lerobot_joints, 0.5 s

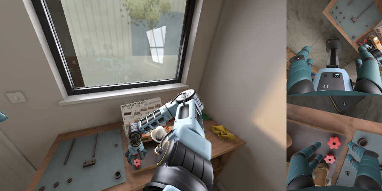R joints 20 100 -55 127 -105 57 159, 300 -391 915, -1 0 -100, 56 83 -1, 63, tips 18 -40 131, 19 39 131, -19 40 131, -19 -40 131. L joints 139 -10 -109 35 -40 115 -42, 448 -23 1402, 0 0 -100, 0 -100 0, 112, tips 19 66 131, 19 -66 131, -19 -66 131, -19 66 131. Torso joints 794. Base. Camera 95 -85 1525, 41 -80 -44, -89 -46 0
{"right_j1.pos": 19.5, "right_j2.pos": 99.6, "right_j3.pos": -54.7, "right_j4.pos": 126.9, "right_j5.pos": -105.0, "right_j6.pos": 57.2, "right_j7.pos": 159.3, "right_grip.pos": 56, "right_thumb_x.pos": 18.5, "right_thumb_y.pos": -39.8, "right_thumb_z.pos": 130.9, "right_index_x.pos": 18.6, "right_index_y.pos": 39.5, "right_index_z.pos": 131.1, "right_middle_x.pos": -18.6, "right_middle_y.pos": 40.0, "right_middle_z.pos": 130.9, "right_ring_x.pos": -18.6, "right_ring_y.pos": -39.9, "right_ring_z.pos": 130.8, "left_j1.pos": 139.1, "left_j2.pos": -9.5, "left_j3.pos": -109.2, "left_j4.pos": 35.0, "left_j5.pos": -39.5, "left_j6.pos": 114.8, "left_j7.pos": -42.5, "left_grip.pos": 100, "left_thumb_x.pos": 18.6, "left_thumb_y.pos": 66.1, "left_thumb_z.pos": 131.0, "left_index_x.pos": 18.6, "left_index_y.pos": -66.1, "left_index_z.pos": 131.0, "left_middle_x.pos": -18.6, "left_middle_y.pos": -66.1, "left_middle_z.pos": 131.0, "left_ring_x.pos": -18.6, "left_ring_y.pos": 66.1, "left_ring_z.pos": 131.0, "t1.pos": 793.6, "forward.pos": 0.0, "left.pos": 0.0, "turn_left.pos": 0.0}

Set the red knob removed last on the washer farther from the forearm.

{"right_j1.pos": 17.8, "right_j2.pos": 96.5, "right_j3.pos": -56.1, "right_j4.pos": 124.8, "right_j5.pos": -108.6, "right_j6.pos": 55.8, "right_j7.pos": 160.5, "right_grip.pos": 57, "right_thumb_x.pos": 18.5, "right_thumb_y.pos": -39.9, "right_thumb_z.pos": 130.9, "right_index_x.pos": 18.6, "right_index_y.pos": 39.8, "right_index_z.pos": 131.0, "right_middle_x.pos": -18.6, "right_middle_y.pos": 40.5, "right_middle_z.pos": 130.9, "right_ring_x.pos": -18.6, "right_ring_y.pos": -40.3, "right_ring_z.pos": 130.8, "left_j1.pos": 139.1, "left_j2.pos": -9.5, "left_j3.pos": -109.2, "left_j4.pos": 35.0, "left_j5.pos": -39.5, "left_j6.pos": 114.8, "left_j7.pos": -42.5, "left_grip.pos": 100, "left_thumb_x.pos": 18.6, "left_thumb_y.pos": 66.1, "left_thumb_z.pos": 131.0, "left_index_x.pos": 18.6, "left_index_y.pos": -66.1, "left_index_z.pos": 131.0, "left_middle_x.pos": -18.6, "left_middle_y.pos": -66.1, "left_middle_z.pos": 131.0, "left_ring_x.pos": -18.6, "left_ring_y.pos": 66.1, "left_ring_z.pos": 131.0, "t1.pos": 793.6, "forward.pos": -0.1, "left.pos": -0.1, "turn_left.pos": 0.0}
